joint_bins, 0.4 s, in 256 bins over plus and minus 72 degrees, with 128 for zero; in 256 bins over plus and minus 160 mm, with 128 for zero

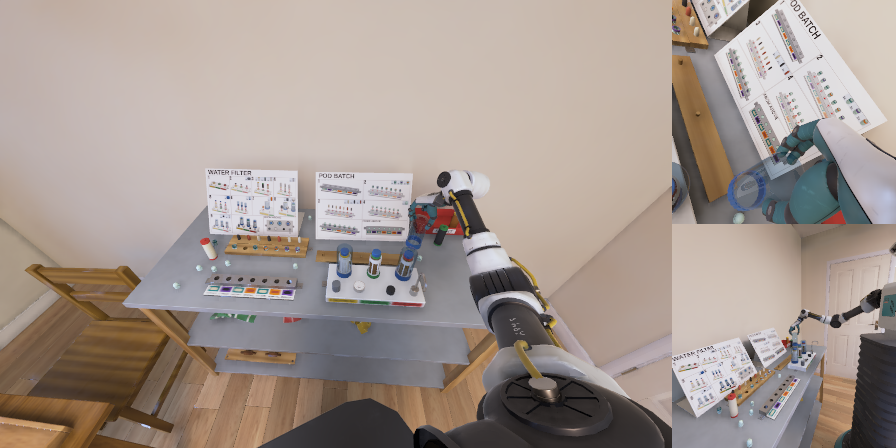R joints 37 46 67 55 -78 -27, 535 -553 207, 0 1 -100, 98 19 0, 49, tips 15 15 124, 24 78 125, 5 78 125, -10 43 56, -22 41 51. Torso joints 461. Base. Head -22 40. Camera 71 -38 723, 71 -29 -65, -38 -93 0

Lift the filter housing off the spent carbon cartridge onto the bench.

121 127 114 130 144 121 89 128 128 128 128 128 128 128 128 128 128 128 128 128 128 128 128 128 128 128 128 128
